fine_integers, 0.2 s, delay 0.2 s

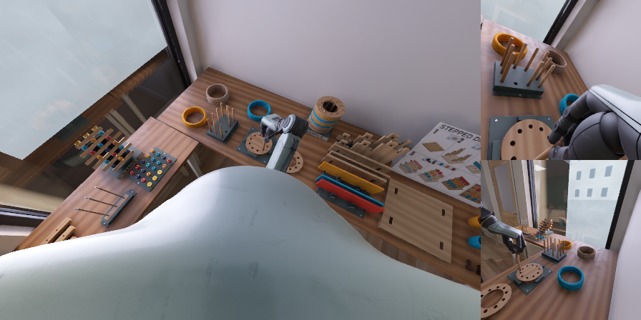R 583 -80 1000, 2 1 -100, 91 42 2, 2, tips 20 46 149, 31 67 150, 8 67 150, -13 49 77. Base. Head 5 64. Camera 91 5 1712, 43 4 -90, 9 -100 0
58300,-8020,100037,16867,26384,364,245,1960,4554,14880,3076,6699,15006,811,6718,14972,-1303,4911,7702,0,0,0,942,11190

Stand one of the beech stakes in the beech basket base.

58304,-8054,99856,16878,26383,275,0,1990,4798,14766,3115,6562,14932,808,6697,14914,-1301,4913,7692,6,0,1,942,11189
